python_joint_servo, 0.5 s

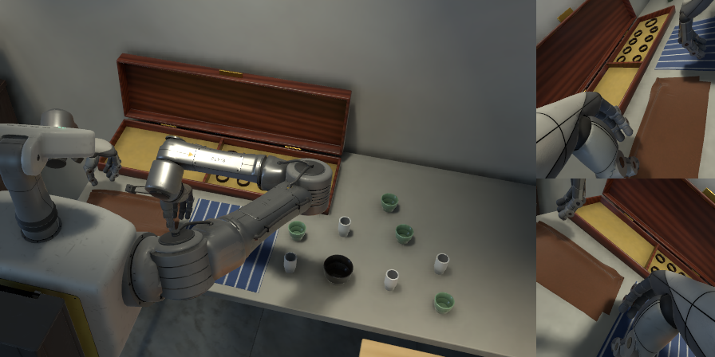R joints 66 42 -73 120 -132 88 -92, 468 -53 84, -19 -1 -98, 98 5 -19, 38, tips 14 23 134, 25 78 136, 6 78 135, -11 78 132. L joints 39 57 -52 128 49 -72 38, 549 182 100, -13 7 -99, -81 57 15, 32, tips 15 -27 134, 25 -74 135, 6 -75 136, -11 -75 132. Torso joints 740. Base. Camera -547 -536 1382, 68 16 -72, 24 -97 2
right.servo_j([1.157, 0.731, -1.269, 2.093, -2.300, 1.533, -1.610])
right.gripper.move(0.038)
right.move_thumb(0.014, 0.023, 0.134)
right.move_index(0.025, 0.078, 0.136)
right.move_middle(0.006, 0.078, 0.135)
right.move_ring(-0.011, 0.078, 0.132)
left.servo_j([0.688, 0.989, -0.903, 2.228, 0.855, -1.259, 0.659])
left.gripper.move(0.032)
left.move_thumb(0.015, -0.027, 0.134)
left.move_index(0.025, -0.074, 0.135)
left.move_middle(0.006, -0.075, 0.136)
left.move_ring(-0.011, -0.075, 0.132)
torso.move(0.740)
base.move(0.000, 0.000, 0.000)

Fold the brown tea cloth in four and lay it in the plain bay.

right.servo_j([1.154, 0.915, -1.244, 2.169, -2.281, 1.457, -1.666])
right.gripper.move(0.039)
left.servo_j([0.709, 0.977, -0.943, 2.203, 0.958, -1.109, 0.346])
left.move_thumb(0.015, -0.026, 0.134)
